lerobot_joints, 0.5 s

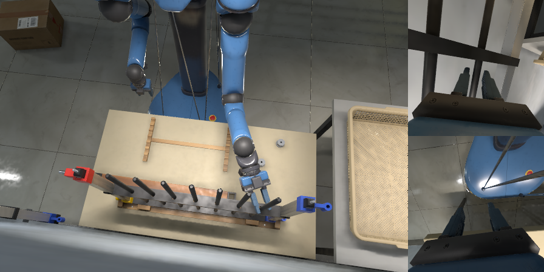R joints -5 -47 135 0 -92 0, 140 -209 638, -7 0 -100, -8 100 1, 54. L joints 11 19 109 -16 -56 13, 690 391 958, 87 41 -28, -43 90 0, 30. Torso joints 521. Base. Camera 820 217 2010, -33 -6 -94, -13 99 -2
{"right_j1.pos": -4.8, "right_j2.pos": -47.1, "right_j3.pos": 134.8, "right_j4.pos": 0.3, "right_j5.pos": -91.5, "right_j6.pos": 0.1, "right_grip.pos": 57, "left_j1.pos": 11.4, "left_j2.pos": 18.7, "left_j3.pos": 109.4, "left_j4.pos": -16.3, "left_j5.pos": -55.7, "left_j6.pos": 13.4, "left_grip.pos": 32, "t1.pos": 520.7, "forward.pos": 0.0, "left.pos": 0.0, "turn_left.pos": 0.0}

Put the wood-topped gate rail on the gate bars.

{"right_j1.pos": -4.9, "right_j2.pos": -47.1, "right_j3.pos": 134.8, "right_j4.pos": 0.3, "right_j5.pos": -91.6, "right_j6.pos": 0.2, "right_grip.pos": 57, "left_j1.pos": 11.3, "left_j2.pos": 10.5, "left_j3.pos": 126.6, "left_j4.pos": -10.7, "left_j5.pos": -66.2, "left_j6.pos": 5.5, "left_grip.pos": 56, "t1.pos": 520.6, "forward.pos": 0.0, "left.pos": 0.1, "turn_left.pos": 0.0}
